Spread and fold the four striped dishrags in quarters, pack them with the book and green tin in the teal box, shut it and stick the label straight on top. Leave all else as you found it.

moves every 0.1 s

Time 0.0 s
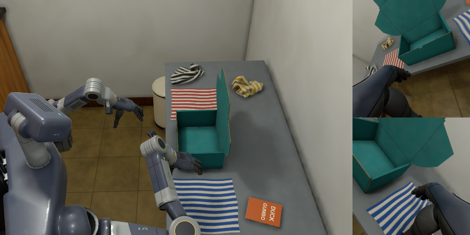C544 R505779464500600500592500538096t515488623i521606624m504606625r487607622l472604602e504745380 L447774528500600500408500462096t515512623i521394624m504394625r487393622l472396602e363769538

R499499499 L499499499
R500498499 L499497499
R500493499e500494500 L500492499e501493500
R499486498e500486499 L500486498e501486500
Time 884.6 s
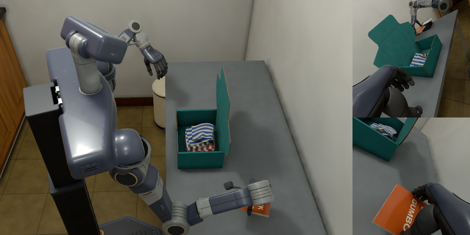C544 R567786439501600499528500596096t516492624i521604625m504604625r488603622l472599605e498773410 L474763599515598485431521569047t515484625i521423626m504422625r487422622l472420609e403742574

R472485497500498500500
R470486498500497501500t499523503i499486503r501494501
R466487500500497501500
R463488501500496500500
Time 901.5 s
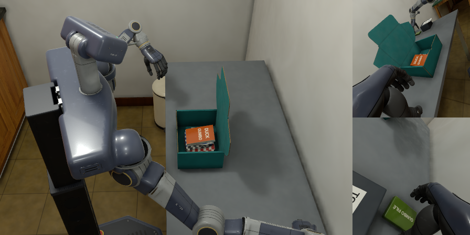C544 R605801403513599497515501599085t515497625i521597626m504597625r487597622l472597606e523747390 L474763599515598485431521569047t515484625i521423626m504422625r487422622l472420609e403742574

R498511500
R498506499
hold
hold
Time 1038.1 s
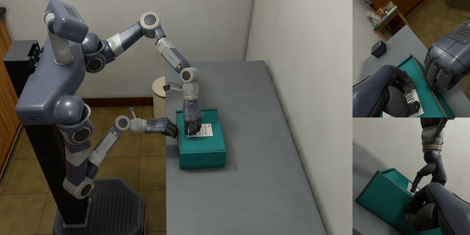C544 R493793530557582508581443512008t515536625i521557625m504562627r487557622l473560609e400800465 L511784528500600501495499600027t515474624i521432625m504432625r488431621l473428609e470704612

R494490499500500502500m500503500r500501500l500501500 L498487500t501501500i500499501m500499501
R492489499500500503500m500498499 L498485500t500502500r500499500l499499500
R492488499500500503500t500499499i500501499m500496498r500502500l500502500 L498484500t500503500i500498500m500498500r500498500l499498500
R495487498499500503500t500499500 L499484501l500498500
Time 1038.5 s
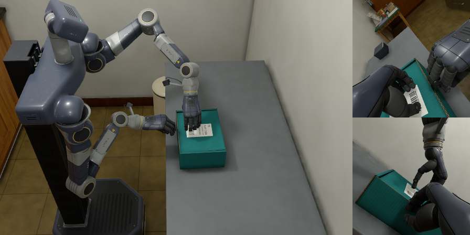C544 R490788530554584508583446512008t515536624i521558625m504560626r487559622l473561609e402800467 L511777529500600500495500600031t515476625i521430625m504430625r488429621l472427609e469700612

R497487498499499504500t500499500i500501500m500498499 L499487502
R498492498 L499492502i500499500e499507506
R499497499 Le502518509
Le503522509
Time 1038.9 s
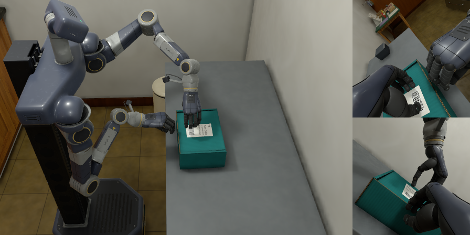C544 R490785529551586508585449513009t515535624i521559626m504559625r487560622l473562609e405801469 L511775529500600500495500600033t515477624i521429625m504430625r488429621l473426609e468702615

Rt500498500i500502500m500502500r500502500l500502500 Lt500502500i500498500m500497500r500498500l500498500e503523508
R500494497500500501500t500497500i500503500 L499496504499500500500t500503500i500497500e499518510
R501487493500500503500t500498500i500502500 L499490510499499500500i500498500r500498500e495508511
R501483490500499504500t500496500i500504500m500504500r500504500l500504500 L498488517498498500500t500504500i500497500m500497500r500497500l500497500
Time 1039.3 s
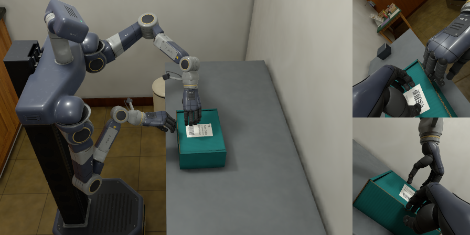C544 R490781527548587508586451513014t515533625i521561625m504561625r487562622l473564609e408801471 L511772532500600499494501600038t515480624i521427625m504427625r487426621l473425610e468709619

R502482488499499504500t500498500i500502500m500502500r500502500l500502500 L498489522497498499500t500502500
R503483486499498504500t500494500i500506500m500505500r500506500l500505500 L498490526497497499500t500505500i500495500m500495500r500495500l500495500
R503484484499498504500t500498500i500502500m500501500r500502500l500502500 L498491528496497500500t501502500i500498500m500498500r500498500l500498500
R503484482499498504500t500494500i500506500m500506500r500506500l500506500 L498491530496497500500t501505500i500495500m500495500r500495500l500495500
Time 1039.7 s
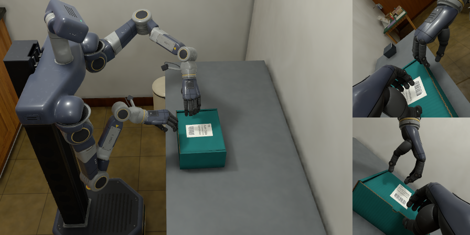C544 R492774521542590508589457516023t515528625i521566625m504565625r487567622l473568609e414801475 L511768544501600493489507599046t515484624i521423625m504422625r487422621l473420610e460710629

R504485481499498504500t500498500i500501500m500502500r500501500l500502500 L497492532496496500500t500502500i500498500m500498500r500498500l500498500
R504486481499498503500t500493500i500506500m500507500r500506500l500506500 L497493531496496500500t500506500i500494500m500495500r500494500l500495500
R503487481499498503500t500498500i500501500m500501500r500501500l500501500 L497494529497496500500t500502500i500498500m500499500r500498500l499499500
R503489480500498503500t500493500i500507500m500507500r500507500l500507500 L498494527497496500500t500506500i500494500m500494500r500494500l500495500
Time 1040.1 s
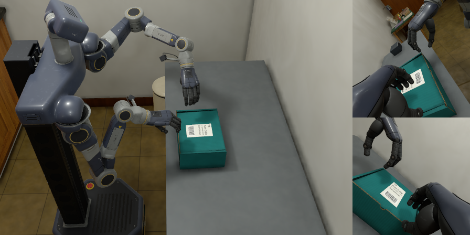C544 R493768513537592508590462520033t514523625i521570626m504571625r487571622l473573609e423800479 L510765558502599488483513598055t515488624i521418625m504418625r487417621l473416610e450712639

R504491480500498502500t501499500i500502500m500501500r500502500l500502500 L498494524498496500500t500502500i500498500m500498500r500498500l500498500
R504493480499498502500t501493500i500508500m500507500r500508500l500507500 L497495522498497500500t500506500i500495500m500494500r500495500l501497500
R504493479499498502500t500498500i500501500m500501500r500501500l500501500 L497495520498497500500t500502500i500498500m500498500r500498500l500498499
R504493479500497502500t500492500i500508500m500508500r500507500l500507500 L498495520498497499500t500505500i500495500m500495500r500495500l500495499
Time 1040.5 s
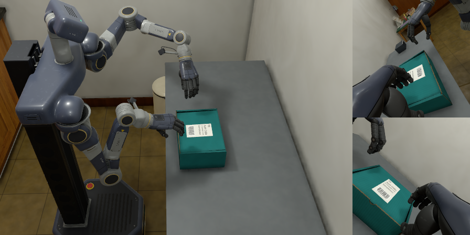C544 R495765504534594509591465523043t515518625i521576626m504576625r487577622l472579610e429798480 L510763568503599484478516596065t515493625i521413625m504413625r487413622l473411609e442713644

R504494479500497502500t500498500i500501500m500501500r500501500l500501500 L497495519498497499500t500503500i500498500m500498500r500498500l499497499
R504494478499498502500t500492500i500508500m500508500r500508500l501506500 L496495519498497500500t500505500i500495500m500495500r500495500l499496499
R505494478499498502500t500498500i500501500m500501500r500502500l500501500 L497495519499497500500t500503500i500498500m500497500r500497500
R505495477500498502500t500492500i500508500m500508500r500508500l500506500 L497495518499497500500t500505500i500495500m500495500r500495500l500496499
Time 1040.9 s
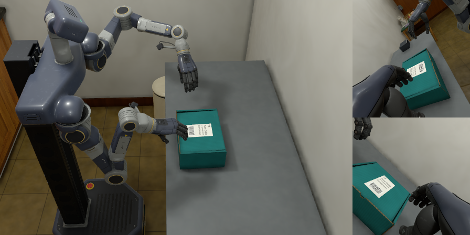C544 R498763495531595509591468527055t515512625i521582626m504582626r487583622l473584610e436796479 L509761577504598481474519595074t515498625i521409626m504409625r487408622l472406608e435714647

R505495476500498502500t500498500i500502500m500502500r500502500 L497495518499497500500t500503500i500497500m500497500r500497500
R505494475499497502500t500492500i500508500m500509500r500508500l501505499 L496495518498496499500t500504500i500496500m500496500r500496500l500497499
R506495475499497502500t500497500i500502500m500503500r500502499l500503499 L496495517498496499500t500503500i500497500m500497500r500497500l500496498
R506496474500497501500t500492500i500508500m500508500r500508499l500507497 L496496517499497500500t500504500i500496500m500496500r500496500l500496498
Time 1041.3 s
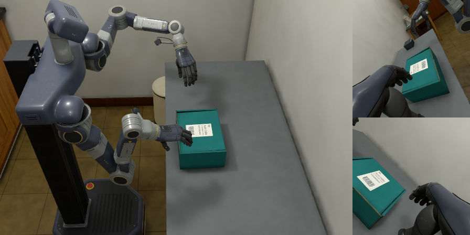C544 R500761484527596510590471532068t515505625i521588626m504589626r487589622l473589609e444793476 L508759585506598479469522592084t515503625i522404626m504404625r487403622l472403606e429715650

R506496473500497501500t500496500i500503500m500503500r500503500l499505498 L496496517499497500500l500497499
R506496473499498501500t500492500i500508500m500507500r500508500l500507497 L496496516499497499500t500503500i499497500m500496500r500497500l500497499
R506496473499498501500t500496500i500504500m501504500r500504500l499506498e510493479 L496496516499497499500t500503500i499497500r500497500l500498499
R506497472500497501500t500493500i500507500m501507500r500507500l499509496e506494471 L496497515499497500500t500503500i500497500m500496500r500496500l500498499
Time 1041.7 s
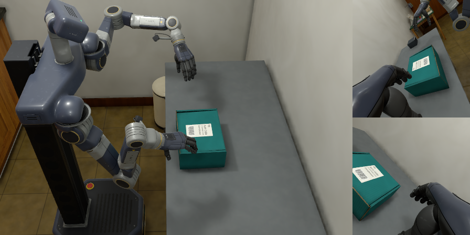C544 R503759472525596510589473535084t515497625i521597626m504596626r487597622l473594607e449789470 L506757593508597477464524590093t515507624i521399625m504400625r487399622l472400605e423716652

R506498471500497501500t500496500i500504500e504494472 L496498514499497500500t500503500i500498500l500498499
R506498473500497501500t500495499i500505499m500506499r501505500l500506497e503494477 L496498512499497500500i500498500m500497500r500497500l500498499
R505498476500497501500t500496499r501504500l499506497e503494481 L496498511499497499500t500503499i500498499m500497500r500497500l500498499
R505498479499498500500i500503499m500504500r500504500e502495485 L496498510500497499500
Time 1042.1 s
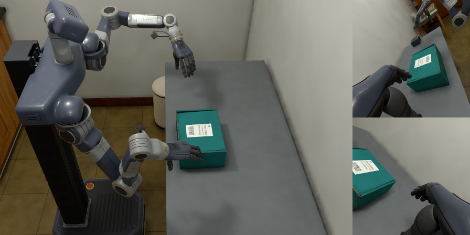C544 R506759461523597511588474540096t515491624i521602625m504603625r488603622l472601604e451787459 L505757598510597476460526588096t515510624i521399626m504396625r487395622l472397603e419717653

R504499481499498500500m500502500r500502500e502496488 L496499509500498500500i500496499m500498500r500498500l499498499
R503499483t501498499i500502499m500503500r500502500l500502499e502496491 L497499507500498500500
R503499485500499500500t500499500i500501500m500501500r500501500e501497492 L498499505
R502500488t500498499i500502499m500502500r500502500l500502499e500497492 L498499504500499500500t501501500m500499500
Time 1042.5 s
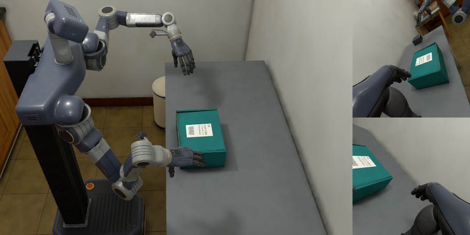C544 R508758454523597511587475542096t515489623i522605624m504605625r488606622l472603603e452785454 L504756602510597476458526587096t515511623i521396625m504394625r487393622l472396602e416717653

R501500491500499500500e499498492 L498499504
R500499495e499499495 L498499502
hold
R499500499
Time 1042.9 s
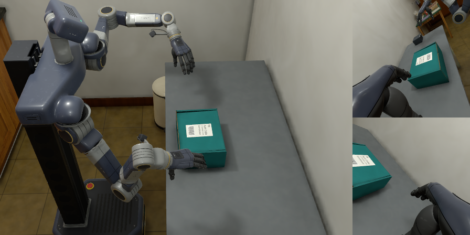C544 R508758452522597512587475543096t515488623i521602626m504606625r488607622l472604602e451784452 L504756602510597476458526587096t515512623i521396625m504394625r487393622l472396602e415717653

hold
hold
hold
hold
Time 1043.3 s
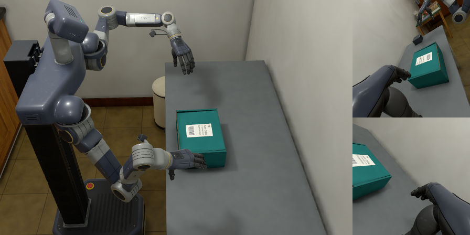C544 R508758452522597511587475543096t515488623i521602626m504606625r488607622l472604602e451784452 L504756602510597476458526587096t515512623i521396625m504394625r487393622l472396602e415717653

L499500499
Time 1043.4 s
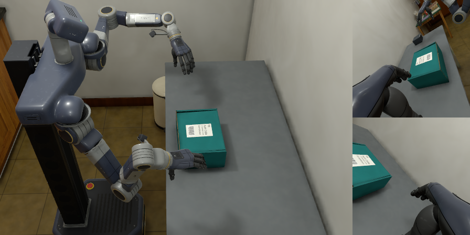C544 R508758452522597511587475543096t515488623i521602626m504606625r488607622l472604602e451784452 L504756602510597476458526587096t515512623i521396625m504394625r487393622l472396602e415717653

hold
R499499499
hold
hold
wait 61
done
